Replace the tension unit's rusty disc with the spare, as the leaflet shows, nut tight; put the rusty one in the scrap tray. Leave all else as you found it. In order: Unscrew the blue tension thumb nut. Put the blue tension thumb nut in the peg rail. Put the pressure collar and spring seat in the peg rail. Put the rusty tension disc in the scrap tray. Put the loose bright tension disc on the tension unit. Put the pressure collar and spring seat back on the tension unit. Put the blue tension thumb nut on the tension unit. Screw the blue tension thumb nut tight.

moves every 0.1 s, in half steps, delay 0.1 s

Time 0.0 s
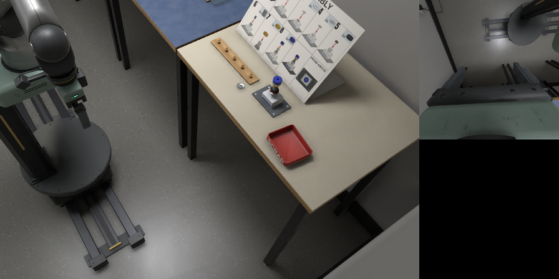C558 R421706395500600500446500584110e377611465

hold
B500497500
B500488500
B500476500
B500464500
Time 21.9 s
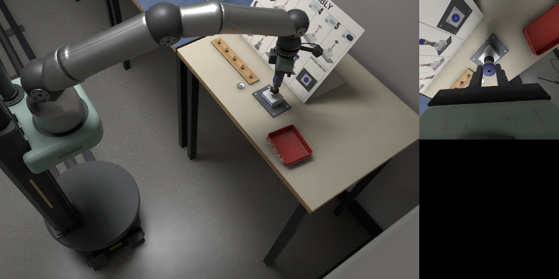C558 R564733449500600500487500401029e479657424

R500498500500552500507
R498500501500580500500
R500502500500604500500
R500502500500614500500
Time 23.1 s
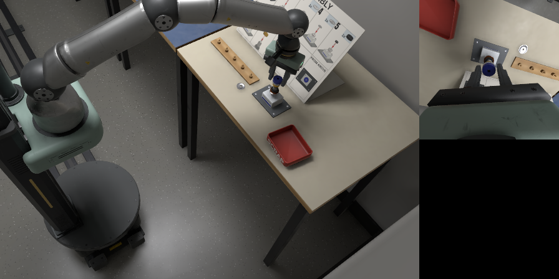C558 R563733449500600500425500566036e476655435

R500500500500616500500
R499500498500616500500
R500500500500614500500
R500500500500616500500e499508527
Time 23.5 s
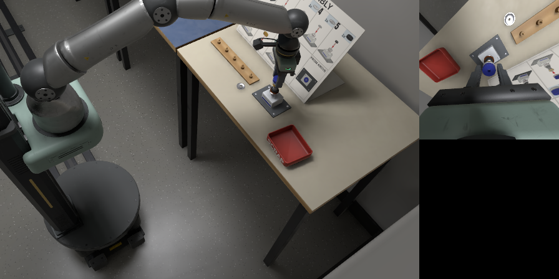C558 R564733449500600500504500600036e475655439

R500500500500616500500
R500502500500616500500
R500500500500616500500
R500500500500614500500
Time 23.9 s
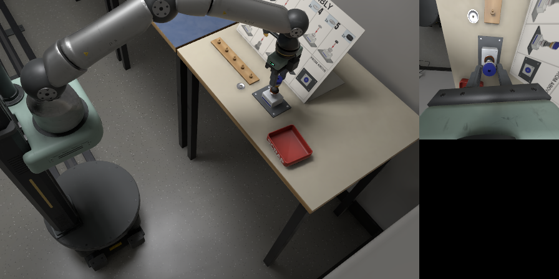C558 R564733449500600500581500559036e475657445

R500500500500614500500
R500500500500616500500
R501500502500608500500
R500500500499566498500
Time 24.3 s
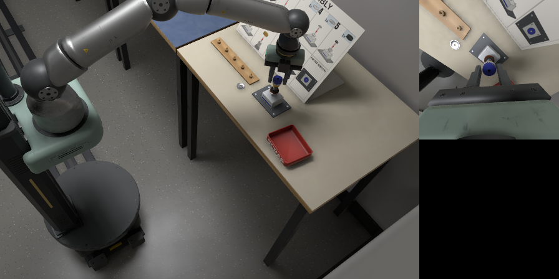C558 R564733449500600500596500474036e475659448

hold
R500500500500502500500
hold
hold
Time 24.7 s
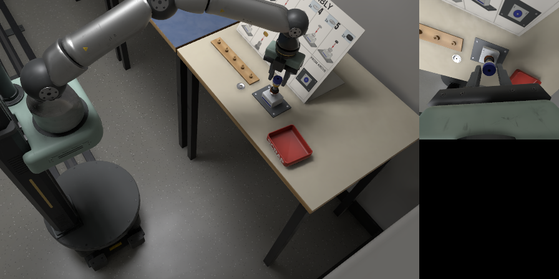C558 R564733449500600500585500447036e474659450

hold
hold
R500500500500476500464
R500500500500448500500
R500500500500420500500
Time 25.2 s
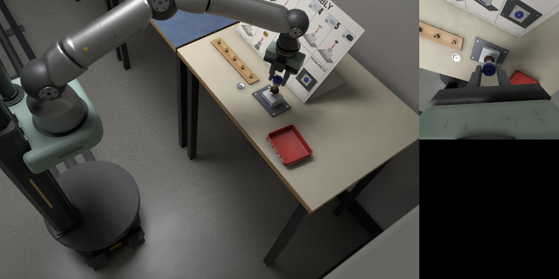C558 R564733449500600500588500453029e474659449

R500500500500398500500
R500500500500388500500
R500500500500384500500
R500500500500384500500
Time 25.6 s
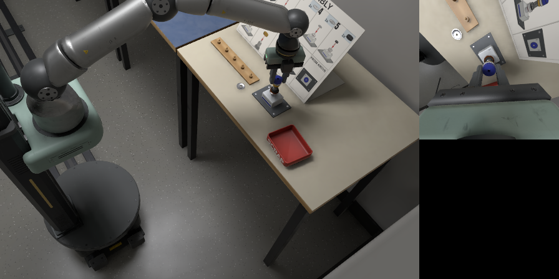C558 R564733449500600500597500525029e475658446

R498500501501384502500
R498500501501384502500e503496486
R498500501501384502500
R500500500500384500500
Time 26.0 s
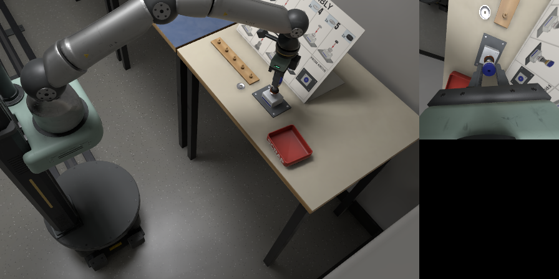C558 R564733449500600500541500591029e475656442

R500500500500384500500
R500500500500384500500
R500500500498386501500
R500500500498386501500
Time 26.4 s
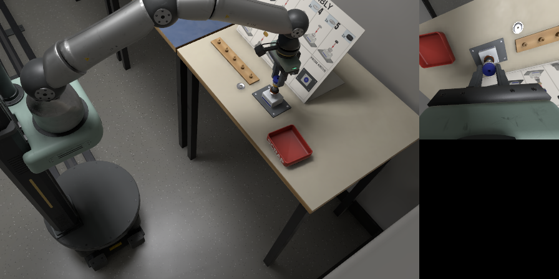C558 R564733449500600500454500589029e476655437

R500500500500384500500
R500500500500384500500
R500500500500384500500
R500500500500384500500
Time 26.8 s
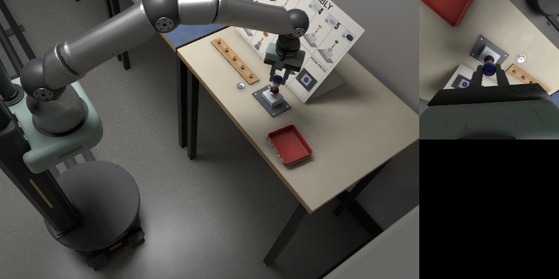C558 R564733449500600500402500520029e477655432

R500500500500384500500
R500500500500384500500
R500500500500386500500
R500500500500384500500
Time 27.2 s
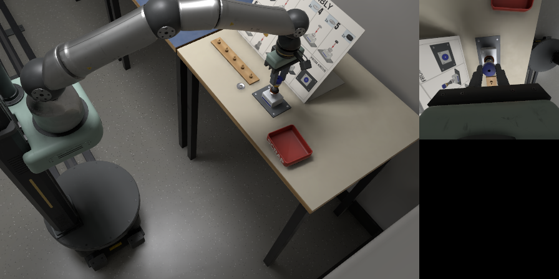C558 R564733449500600500423500436029e478655428

R500500500500392500500
R500500500500434500500
R500500500500478500500
hold
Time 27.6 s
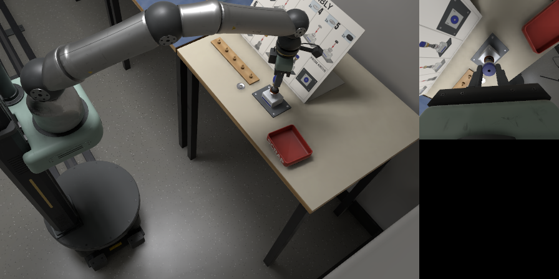C558 R564733449500600500486500401029e478656424

hold
R500500500500524500510
R500500500500552500507
R500500500500580500500
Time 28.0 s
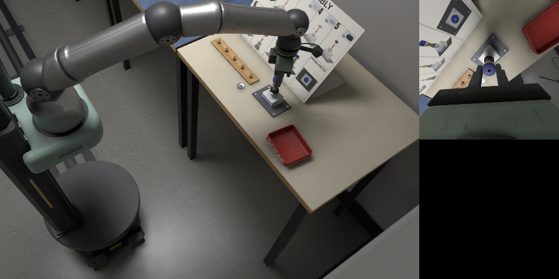C558 R564733449500600500480500402039e478656424

R500500500500604500500
R500500500500614500500
R500500500500614500500
R500500500500614500500
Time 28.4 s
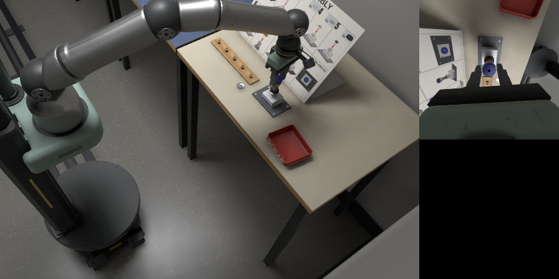C558 R564733449500600500419500442036e478655428

R500500500500616500500
R500498500500616500500
R500498500500616500500
R498500501500616500500
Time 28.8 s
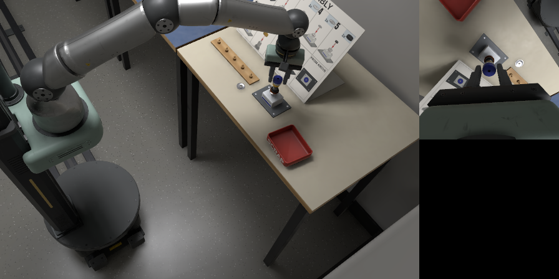C558 R564733449500600500404500527036e477655432

R500500500500616500500
R500500500500616500500
R500500500501614502500
R500500500501614502500
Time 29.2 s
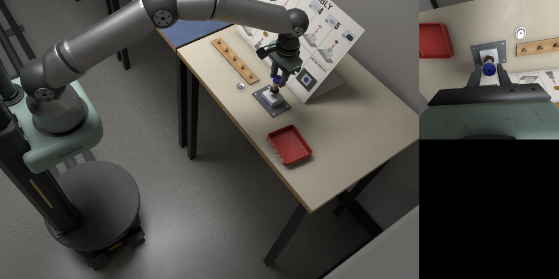C558 R564733449500600500461500592036e476655437

R500502500500616500500
R500502500499616498500
R500500500500616500500
R500500500500614500500e496510526
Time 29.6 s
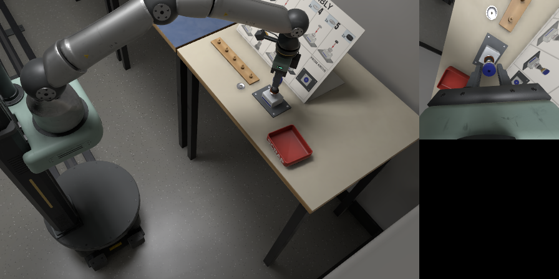C558 R564733449500600500547500588036e475656442

R500500500500616500500
R499500503500616500500
R499500498500614500500
R502500499500614500500
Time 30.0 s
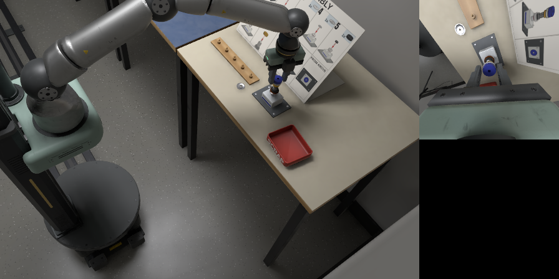C558 R563733449500600500598500518036e475658447

R500500500500608500500
R500500500500566500500
R500500500500522500500
hold
